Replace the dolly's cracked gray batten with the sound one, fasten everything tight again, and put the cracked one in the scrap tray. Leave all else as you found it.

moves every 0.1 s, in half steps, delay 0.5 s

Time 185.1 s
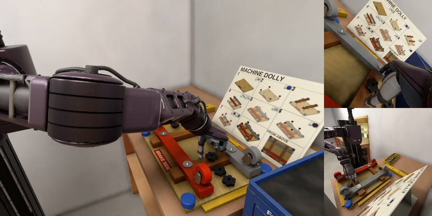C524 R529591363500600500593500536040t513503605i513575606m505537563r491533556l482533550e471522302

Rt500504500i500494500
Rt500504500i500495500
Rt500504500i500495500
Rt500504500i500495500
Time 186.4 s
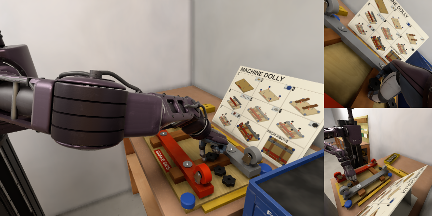C524 R529593363500600500593500536021t513514605i513560606m505537563r491533555l482533550e471524303

R487450499500476500500r500500498
R474442493500468500500m500500497r500500498l500500498
R450452481500462500500
R429472472500460500500m500500498r500500498l500500498e459488441
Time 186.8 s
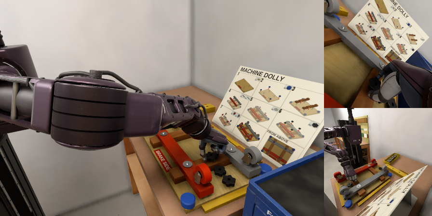C524 R529593363500600500593500536019t513516604i513559605m505537560r491533554l482533549e471524303

R421492469500462500500m500500498r500501498e454496439
R427504473500468500500
R443516482501476502500
R463522489501484502500m500501499r500501499l500501499
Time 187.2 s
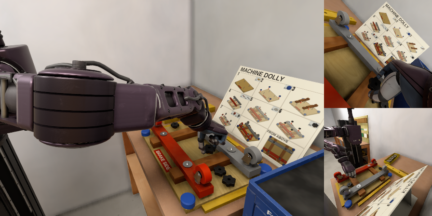C524 R526584362500600500586500551019t513516604i513559605m505537556r492533551l482533546e469520299

R483520494
hold
R496502501
R499498503498500501500m500500499r500501499l500501499
